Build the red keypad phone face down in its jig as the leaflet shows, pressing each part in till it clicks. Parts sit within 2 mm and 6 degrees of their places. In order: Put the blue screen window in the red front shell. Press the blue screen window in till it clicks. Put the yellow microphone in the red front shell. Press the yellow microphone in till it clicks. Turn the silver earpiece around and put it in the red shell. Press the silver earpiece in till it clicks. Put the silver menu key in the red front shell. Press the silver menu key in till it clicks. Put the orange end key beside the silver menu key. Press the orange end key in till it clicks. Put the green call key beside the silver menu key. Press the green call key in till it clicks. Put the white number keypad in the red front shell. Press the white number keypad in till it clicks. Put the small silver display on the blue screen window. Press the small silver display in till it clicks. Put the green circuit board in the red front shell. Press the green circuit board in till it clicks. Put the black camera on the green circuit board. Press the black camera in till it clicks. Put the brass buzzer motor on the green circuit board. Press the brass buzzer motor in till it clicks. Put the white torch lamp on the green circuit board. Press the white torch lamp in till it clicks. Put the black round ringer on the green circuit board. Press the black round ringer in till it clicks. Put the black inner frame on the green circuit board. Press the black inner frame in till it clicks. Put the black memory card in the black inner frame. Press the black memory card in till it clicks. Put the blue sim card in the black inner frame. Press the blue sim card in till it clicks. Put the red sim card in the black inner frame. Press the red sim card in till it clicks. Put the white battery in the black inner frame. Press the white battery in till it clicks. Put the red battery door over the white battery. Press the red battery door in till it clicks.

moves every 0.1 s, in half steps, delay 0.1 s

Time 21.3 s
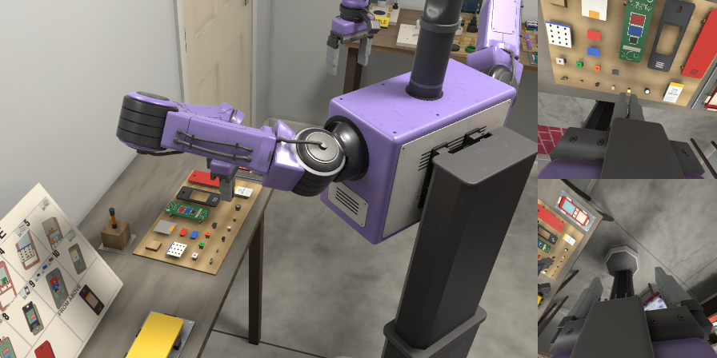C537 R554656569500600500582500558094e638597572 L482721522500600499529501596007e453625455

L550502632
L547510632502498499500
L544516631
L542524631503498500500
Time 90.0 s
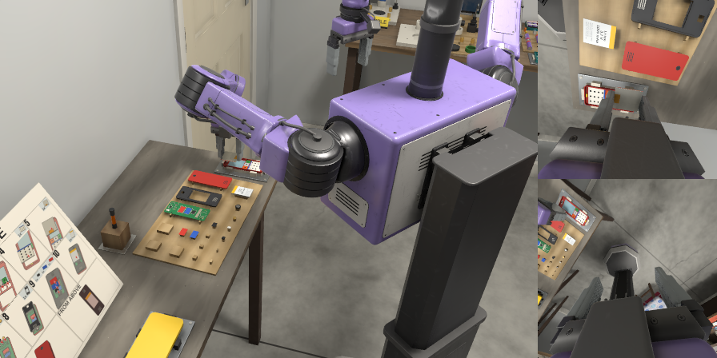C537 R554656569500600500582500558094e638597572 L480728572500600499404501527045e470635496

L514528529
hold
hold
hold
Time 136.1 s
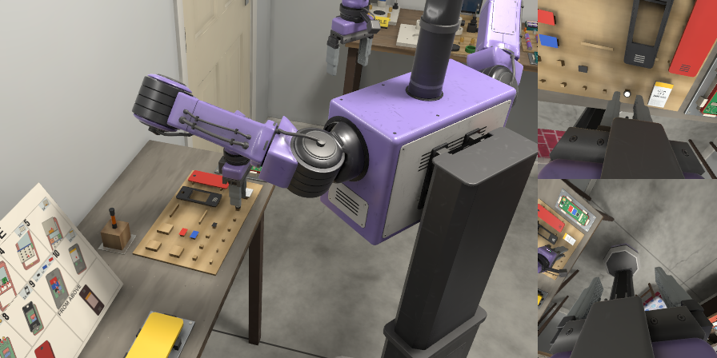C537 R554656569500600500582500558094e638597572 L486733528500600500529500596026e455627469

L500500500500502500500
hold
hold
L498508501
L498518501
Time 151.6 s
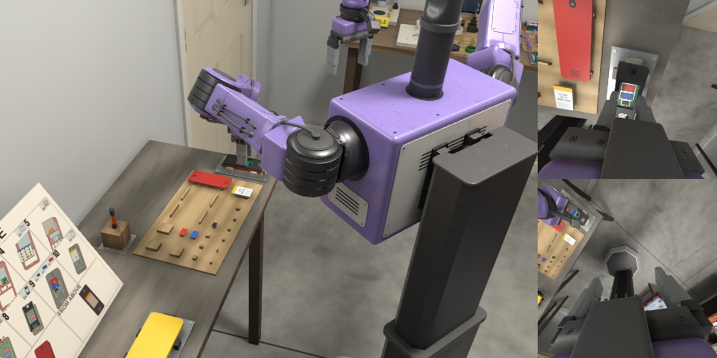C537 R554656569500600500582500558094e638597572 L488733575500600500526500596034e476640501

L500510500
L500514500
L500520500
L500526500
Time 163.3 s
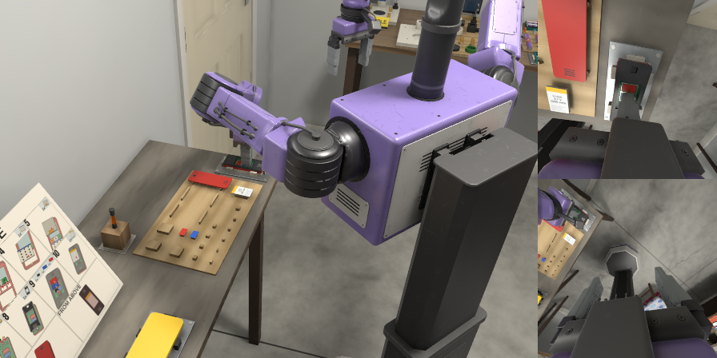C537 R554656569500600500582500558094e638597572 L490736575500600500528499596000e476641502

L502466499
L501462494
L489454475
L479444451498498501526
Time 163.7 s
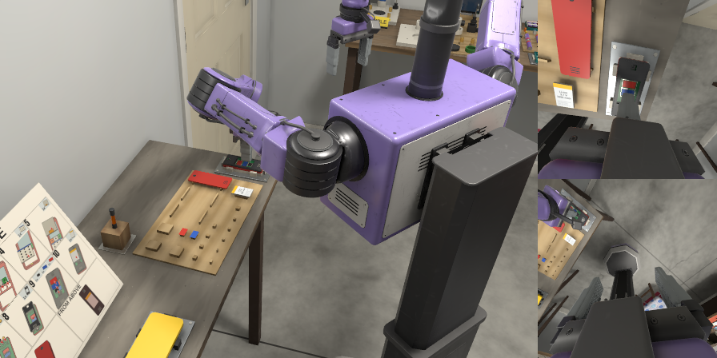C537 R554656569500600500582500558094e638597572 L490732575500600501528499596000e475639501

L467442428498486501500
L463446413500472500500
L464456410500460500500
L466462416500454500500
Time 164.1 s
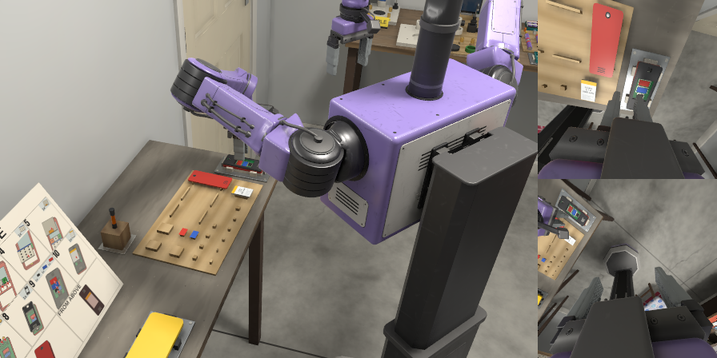C537 R554656569500600500582500558094e638597572 L485723565500600501522499598026e468630492

L470470425497454500500
L470474433497454500500
L473478433497454500500
L474480435500454500500
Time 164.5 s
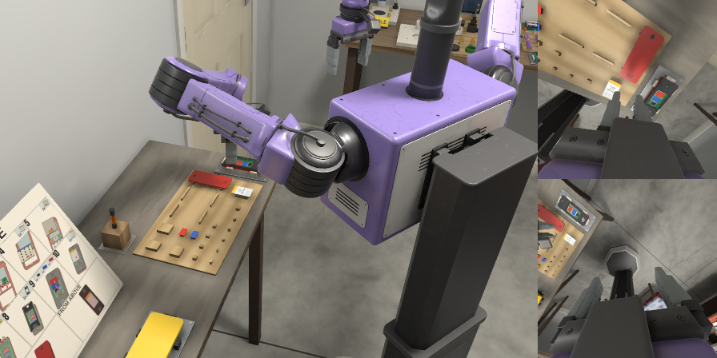C537 R554656569500600500582500558094e638597572 L479716550500600501492499600026e460623476

L474482437500454500500
L474484437500454500500
L475486439499454498500
L473486440497454500500
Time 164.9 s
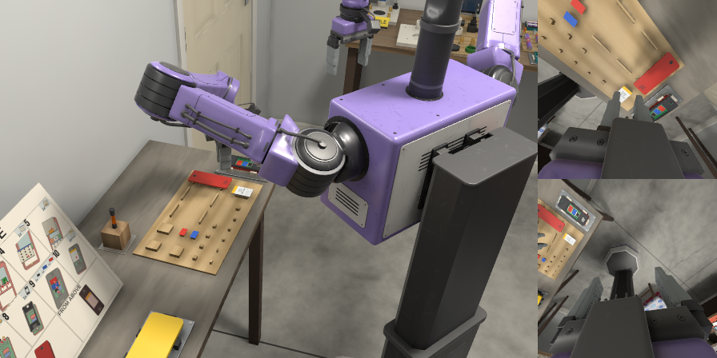C537 R554656569500600500582500558094e638597572 L475713539500600501465499594026e456620465

L473488440497454500500
L473492440498454501500
L474496437500454500500
L474498437500454500500
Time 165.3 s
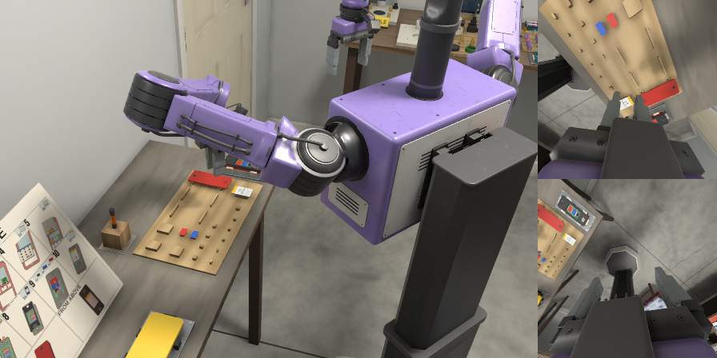C537 R554656569500600500582500558094e638597572 L471711530500600500444500583026e454620456

L473504436500454500500
L473510436498454501500
L473520436498454501500
L474528435498454501500
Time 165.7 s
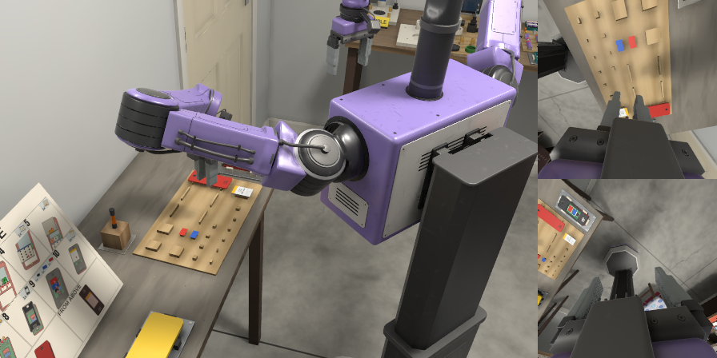C537 R554656569500600500582500558094e638597572 L466712518500600501421499562026e453623441

L474542435500454500500
L474556435500456500500
L479570441500464500500
L484578447500472500500
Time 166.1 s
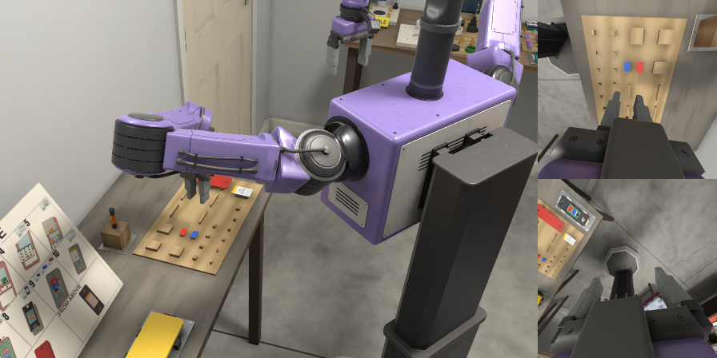C537 R554656569500600500582500558094e638597572 L461719507500600501408499539026e453629431

L492578462
L496570478
L500546490
hold
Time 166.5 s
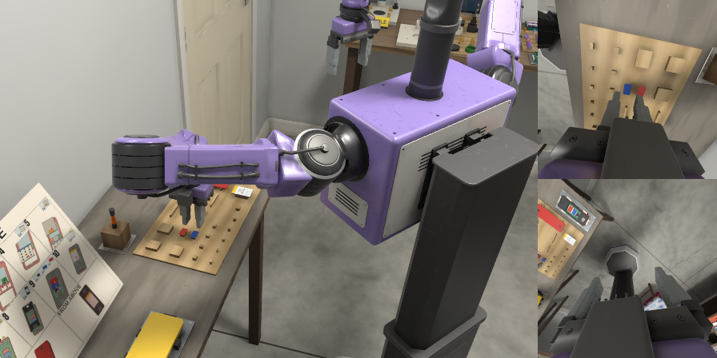C537 R554656569500600500582500558094e638597572 L460731501500600500405500530026e452633429

hold
hold
L500508500500500500497
L500518500
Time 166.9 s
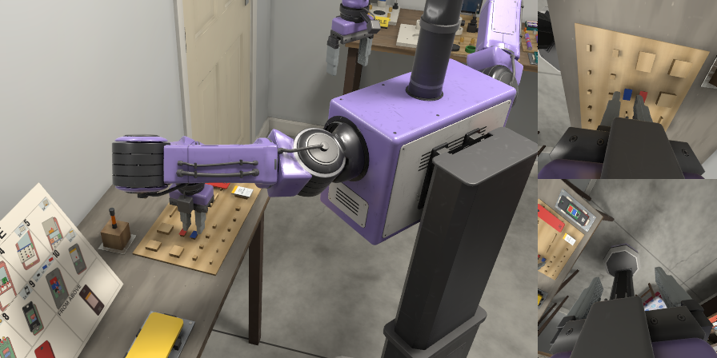C537 R554656569500600500582500558094e638597572 L460734501500600500405499530026e452633430

L498528501
L500528500
L501520502
hold
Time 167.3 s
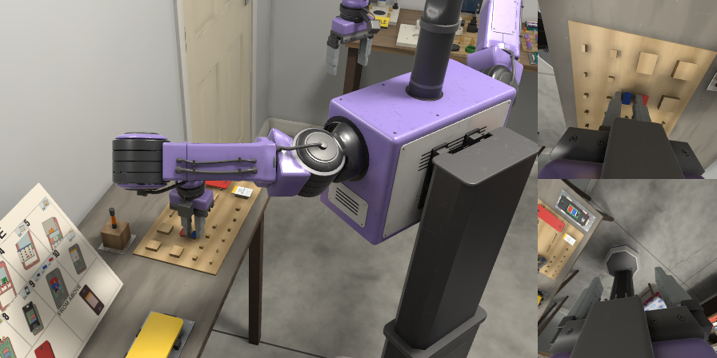C537 R554656569500600500582500558094e638597572 L460739501500600500405500530023e452634433

L500502500500500500500
hold
L500500500500500500497
hold
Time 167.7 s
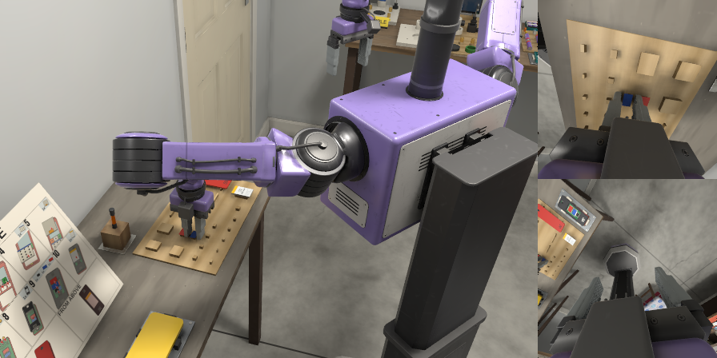C537 R554656569500600500582500558094e638597572 L460739501500600500405500530020e451634434

L500500500500500500497
hold
L500500500500500500497
L500500500
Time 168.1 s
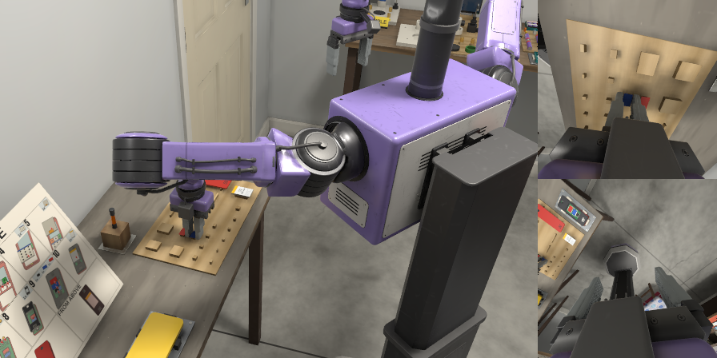C537 R554656569500600500582500558094e638597572 L460739501500600500405500530015e451634434

L500500500500500500497
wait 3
L500486500
L501468502
L505444516
L512430533
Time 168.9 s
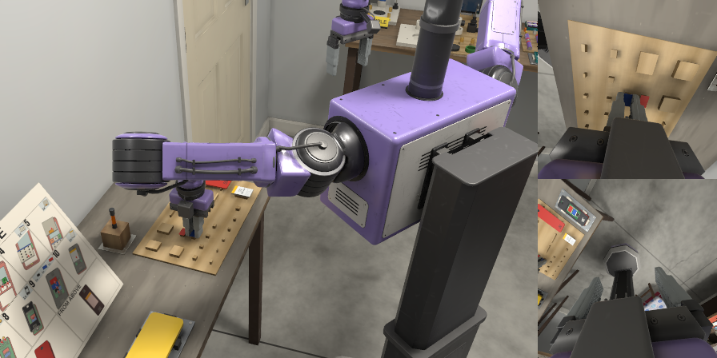C537 R554656569500600500582500558094e638597572 L460736501500600500405500530014e452633432

L522426563
L532430588
L538446606
L545462616499498498500
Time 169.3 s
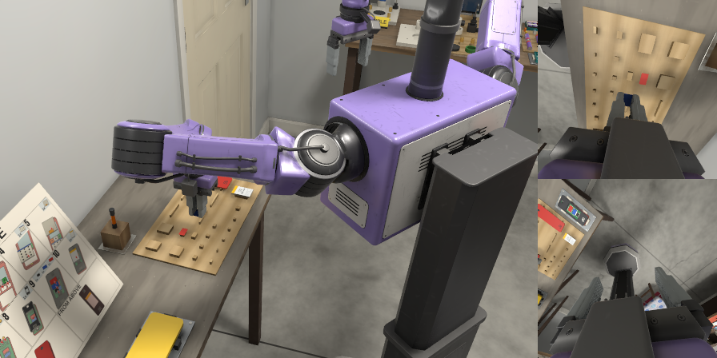C537 R554656568500600500582500558094e638597572 L463724512500600500405500530014e452627442

L548478619
L549490620500496500500
L550502619
L549512620
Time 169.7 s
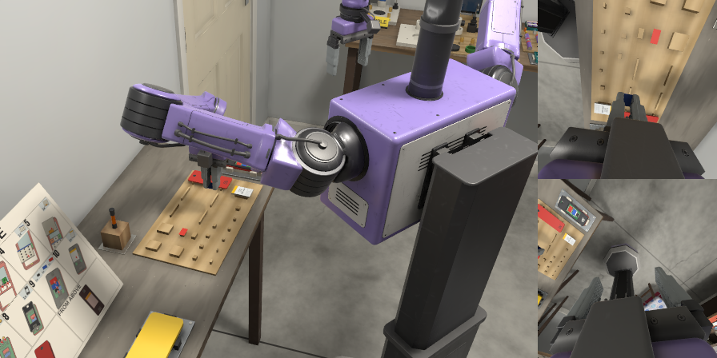C537 R554656569500600500582500558094e638597572 L470720529500600499404500529014e453624458

L549518620502498499500
L549522620
L546526617
L544530614
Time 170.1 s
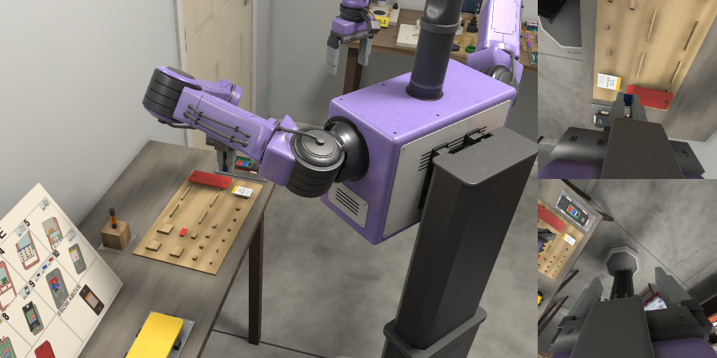C537 R554656569500600500582500558094e638597572 L480723552500600499404500528014e462629483

L540532605
L536534593
L529538573
L519538553
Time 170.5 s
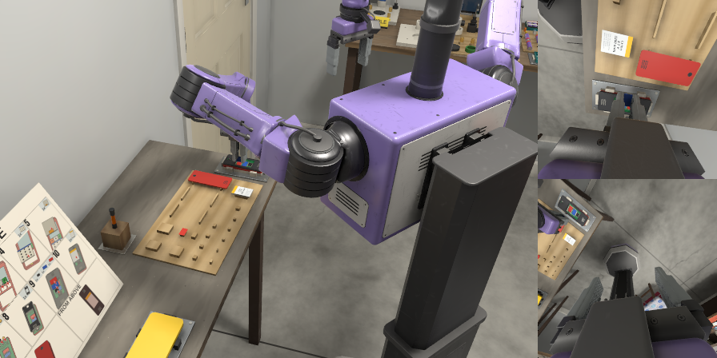C537 R554656569500600500582500558094e638597572 L487728570500600499404501528014e472637498

L508528531
hold
L498504504
hold
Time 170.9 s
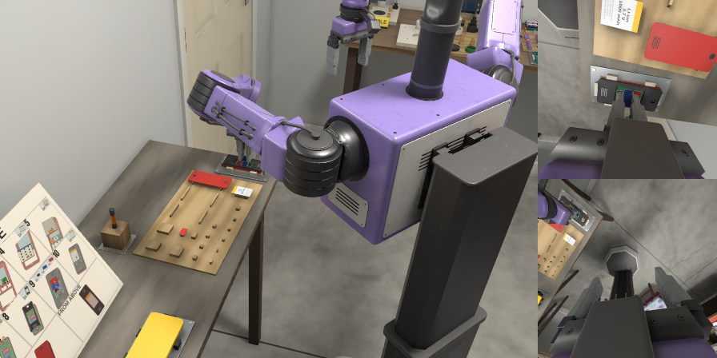C537 R554656569500600500582500558094e638597572 L489732575500600499404500528014e475641501

hold
hold
hold
L500510500
L500518500
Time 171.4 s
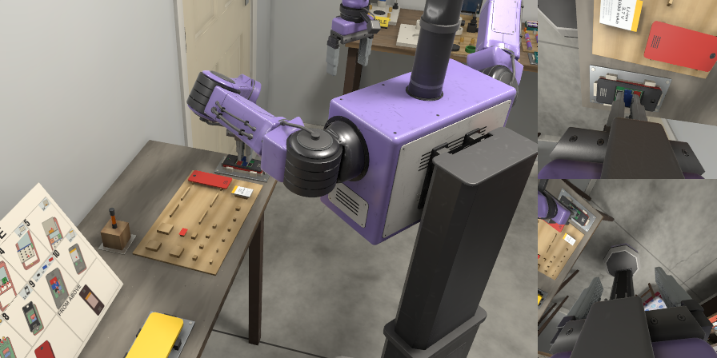C537 R554656569500600500582500558094e638597572 L489733575500600500404500528014e475641501

L500524500
L500520500
hold
L500506500501500502505
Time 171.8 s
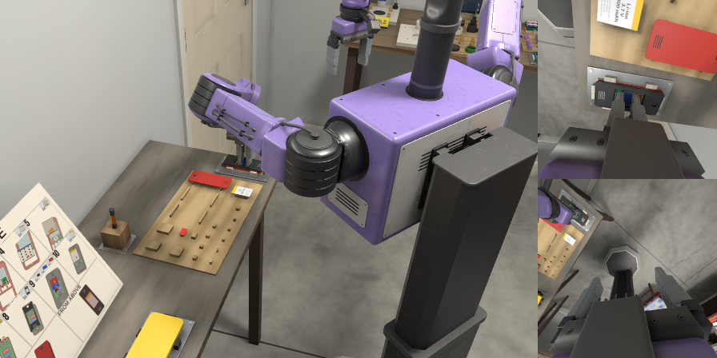C537 R554656569500600500582500558094e638597572 L489736575500600500404500528014e476643502

hold
hold
hold
L500498500
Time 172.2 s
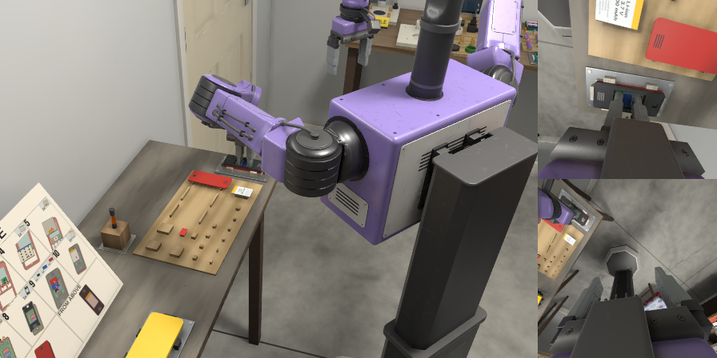C537 R554656569500600500582500558094e638597572 L489736575499600500404499528019e476643502

L500488500
L500478500
L500478500
L500486500500500500508
hold
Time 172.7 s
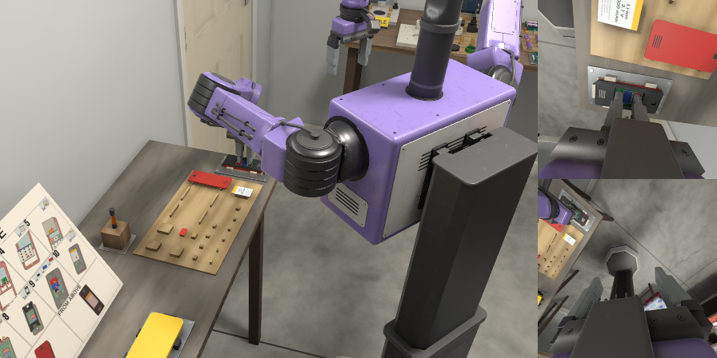C537 R554656569500600500582500558094e638597572 L489734575499600500404499528022e475641501

hold
hold
L500500500500500500473
L500502500
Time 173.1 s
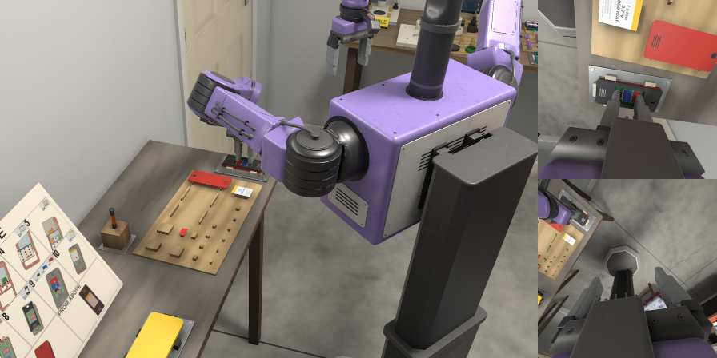C537 R554656569500600500582500558094e638597572 L489733575499600500404499528010e475641501

L500508500
L500512500
L499516498
L499516498
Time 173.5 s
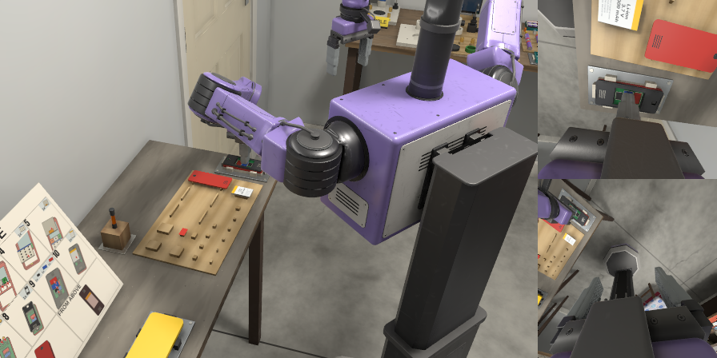C537 R554656569500600500582500558094e638597572 L489735575499600500404500528000e476642501

L500520500
L500522500
L502520499
hold
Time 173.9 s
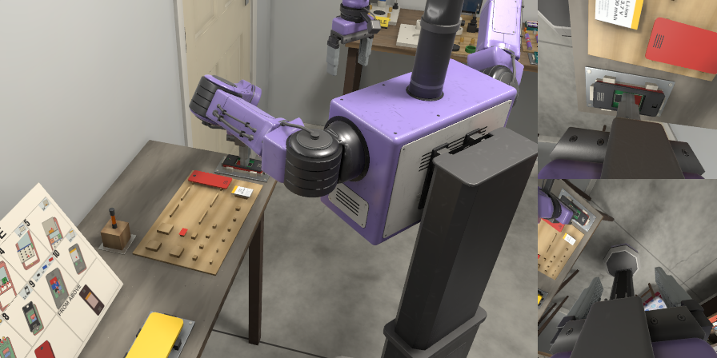C537 R554656568500600500582500558094e638597572 L489737575499600501404499528000e476644502

L502520499499500498500
hold
hold
L502508499
L500498497
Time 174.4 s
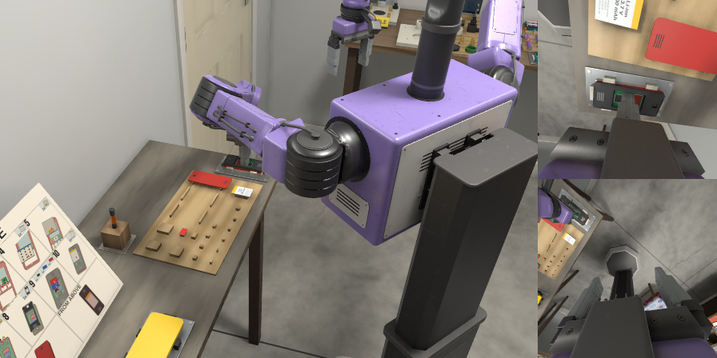C537 R554656568500600500582500558094e638597572 L489737575499600501404499528000e476644502

L499486498
L500476500
L500466500
L501464494
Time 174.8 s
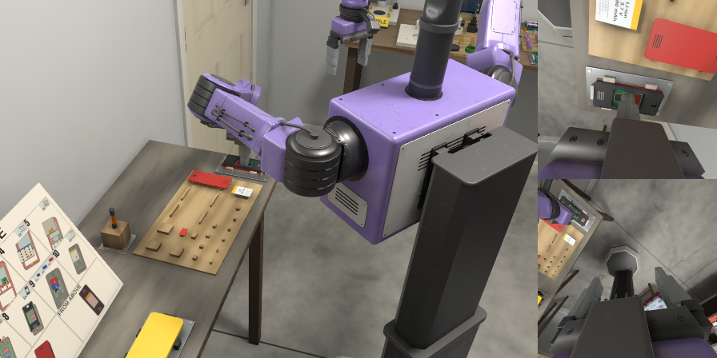C537 R554656569500600500582500558094e638597572 L488734575500600500404500528000e475641501

L487464472
L473466446500500500526
L454470417
L447478397
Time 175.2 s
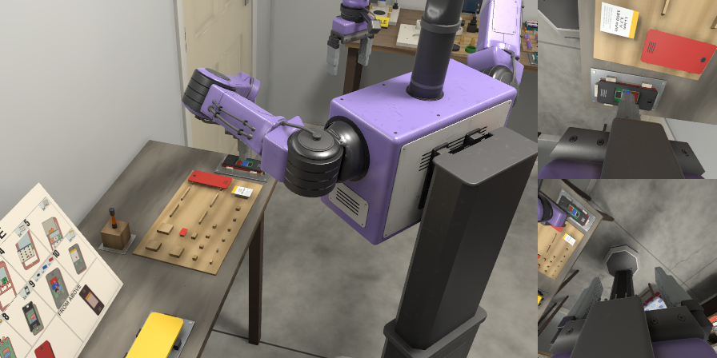C537 R554656569500600500582500558094e638597572 L486728570499600500404499528019e469635494

L444486387
L442492384
L443494385
L443496385497502500500
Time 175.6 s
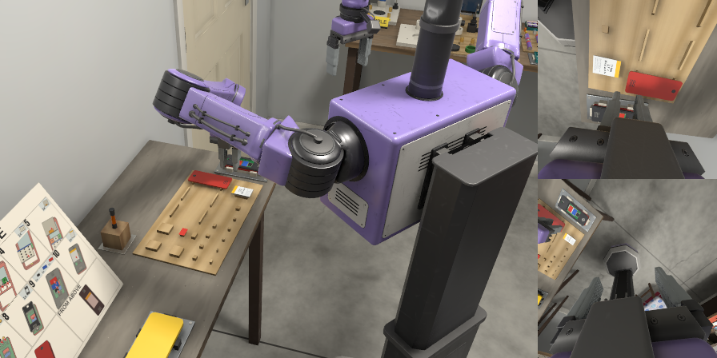C537 R554656569500600500582500558094e638597572 L476726552500600501404499528026e458630477

L443498385
L442500384
L442502384
L442502384500502500500
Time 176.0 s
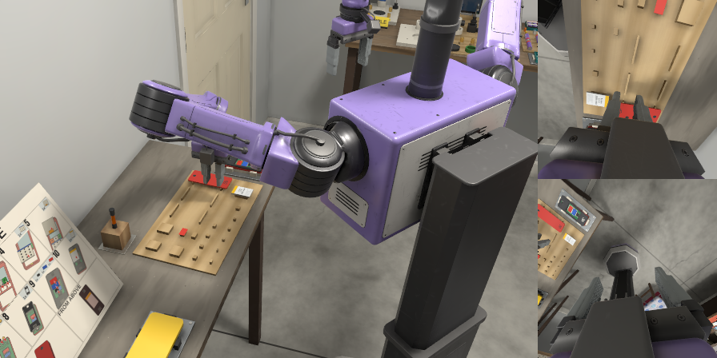C537 R554656569500600500582500558094e638597572 L467725532500600501404500528026e452628458

L446504386
L448506389
L454516400497502500500
L459528414
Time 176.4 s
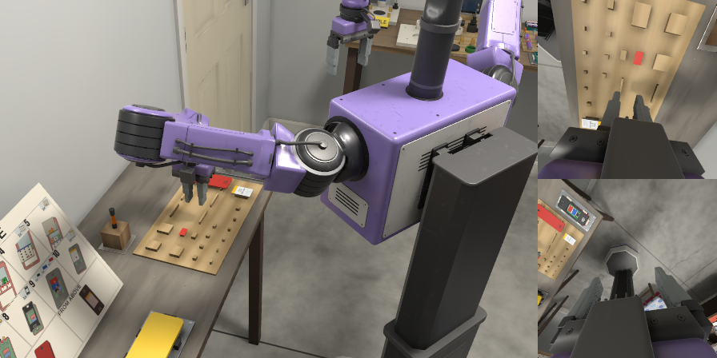C537 R554656569500600500582500558094e638597572 L458726513500600501404499529026e451630438

L471542440
L481548464
L491538484
hold
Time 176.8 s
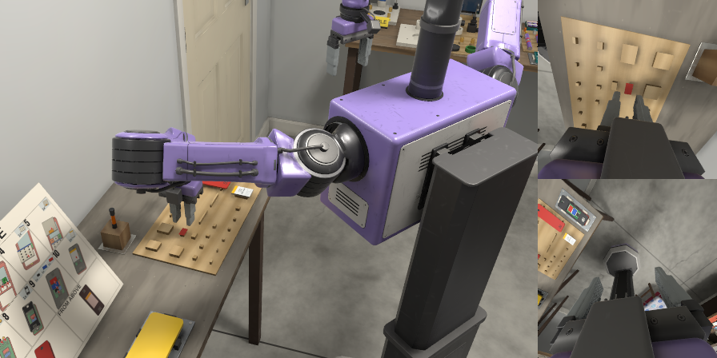C537 R554656568500600500582500558094e638597572 L453732503500600500405500530026e452633432

hold
hold
hold
L500508500
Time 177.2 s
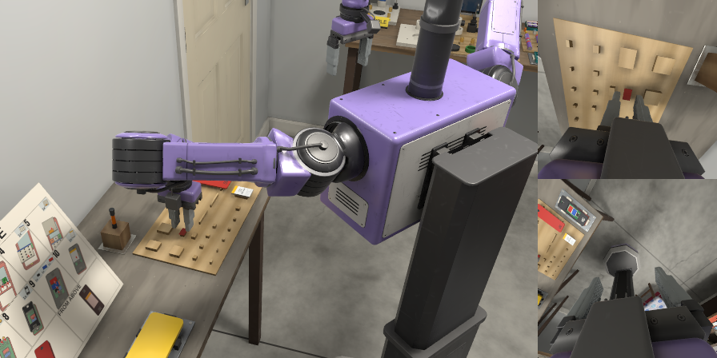C537 R554656569500600500582500558094e638597572 L453734503500600500405500530026e452633433

L500518500
L500526500500502500500
L500528500
L500520500
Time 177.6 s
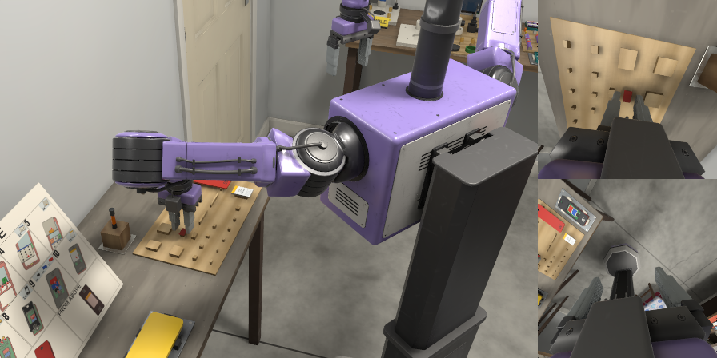C537 R554656569500600500582500558094e638597572 L453737503500600500405500530026e451634435

hold
hold
L500500500500500500497
hold
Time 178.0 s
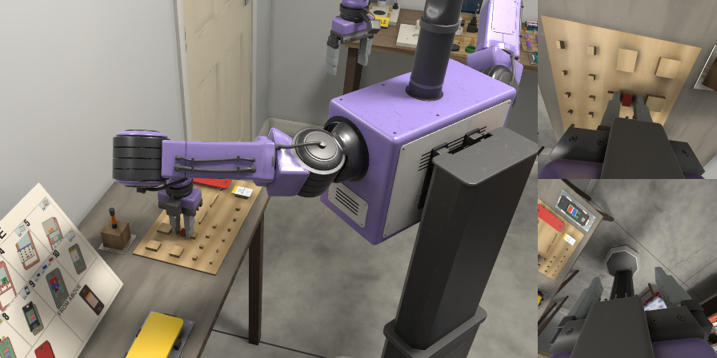C537 R554656569500600500582500558094e638597572 L453739503500600500405500531025e451634435

L500500500500500500497
hold
L502500499500500500497
hold
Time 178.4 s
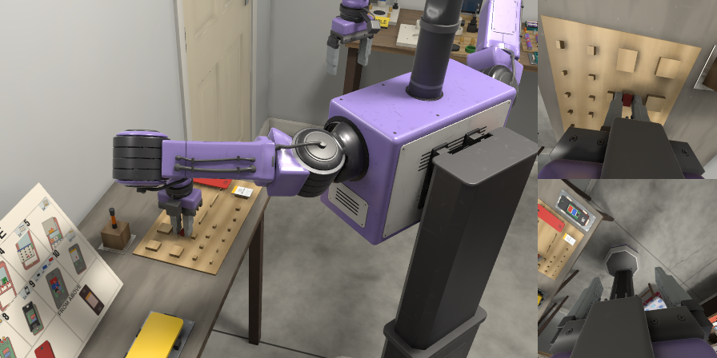C537 R554656569500600500582500558094e638597572 L453739503500600500405500531017e451634435

L500500500500500500497
hold
L500500500500500500497
hold
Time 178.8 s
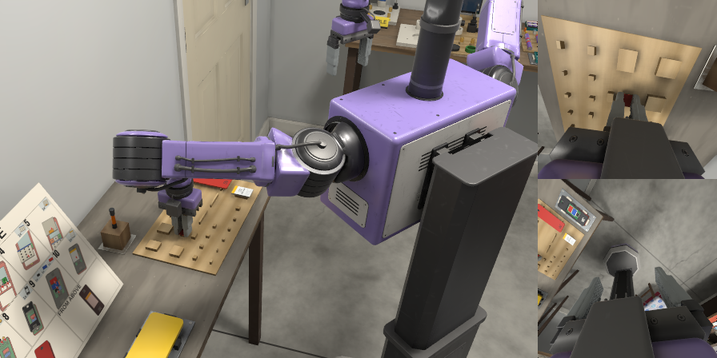C537 R554656569500600500582500558094e638597572 L453739503500600500405500531015e451634435

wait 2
L500486500
L501468502
L505444516
L512430533
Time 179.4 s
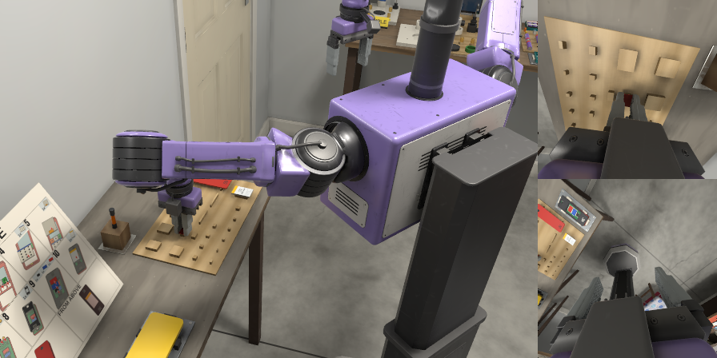C537 R554656569500600500582500558094e638597572 L453736503500600500405500531014e452633433

L526428563
L537436587500498500500
L545454606
L551472614500498500500
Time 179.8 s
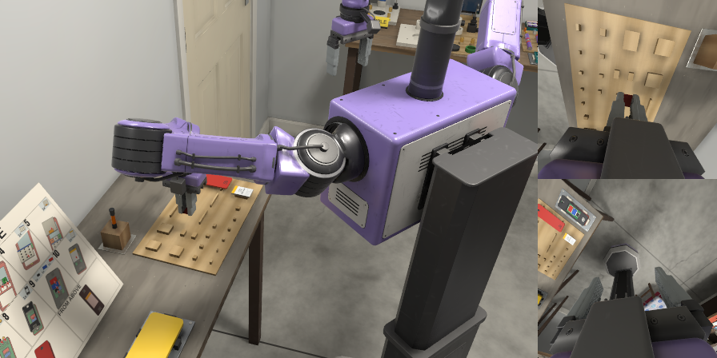C537 R554656568500600500582500558094e638597572 L457724514500600500405500530014e451628443

L552488615500498500500
L554498617
L552504618
L552508618502498499500
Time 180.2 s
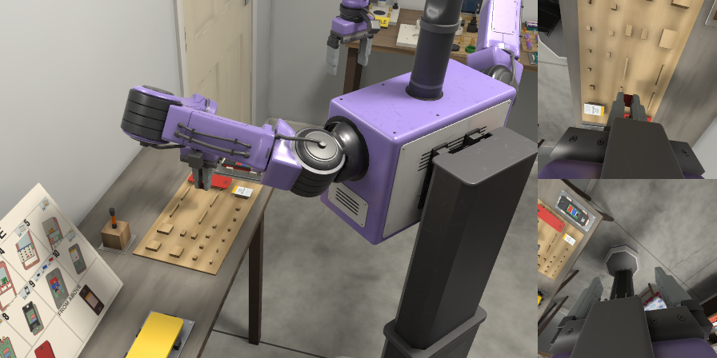C537 R554656569500600500582500558094e638597572 L464722531500600499404500529014e453626459

L552512618
L552516618503496500500
L551518616
L547520612
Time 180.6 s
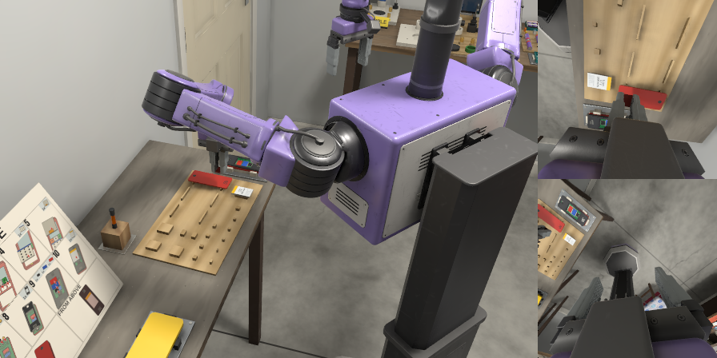C537 R554656569500600500582500558094e638597572 L475724553500600499404500528014e461630483

L543522602
L539526590
L532530574
L520532555
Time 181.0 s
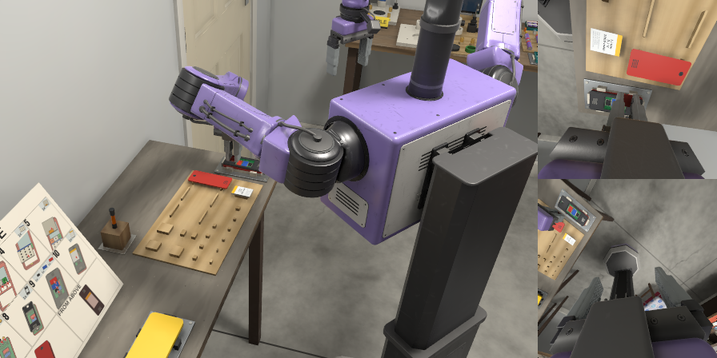C537 R554656569500600500582500558094e638597572 L482728570500600500404500527014e471637497

L511524532
hold
hold
hold
